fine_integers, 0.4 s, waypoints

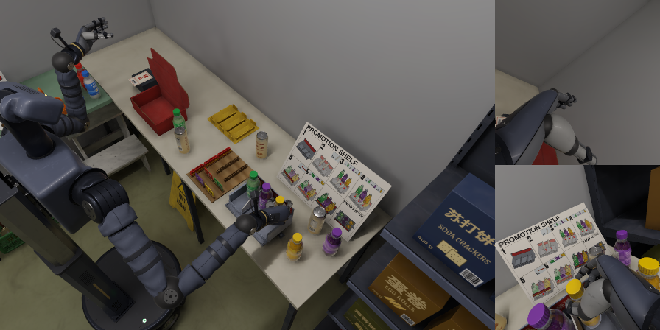R 524 -542 165, 71 41 -57, 51 -86 1, 26, tips 15 18 124, 15 75 125, 6 43 74, -10 40 66, -21 39 60. L 547 331 543, 92 -40 5, -40 -92 -1, 96, tips 15 12 123, 21 -106 124, 4 -106 125, -13 -107 122, -28 -104 102. Base. Camera -70 -867 1272, 47 38 -80, 62 -78 -1
52432,-54208,16494,-25025,-6852,-13031,2615,1500,1825,12420,1522,7532,12531,635,4349,7404,-983,3962,6592,-2111,3864,5989,54655,33114,54322,19432,-4112,20444,9600,1503,1196,12309,2111,-10565,12424,399,-10618,12530,-1256,-10691,12154,-2815,-10437,10222,0,0,0

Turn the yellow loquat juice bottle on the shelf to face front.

52438,-54205,16497,-25025,-6837,-13036,1405,1514,2466,12426,1531,6687,12534,636,4360,7332,-994,3976,6527,-2085,3854,5994,54653,33109,54315,19427,-4108,20445,9600,1501,1195,12310,2112,-10562,12425,399,-10616,12531,-1257,-10692,12153,-2815,-10436,10223,-1,-2,3
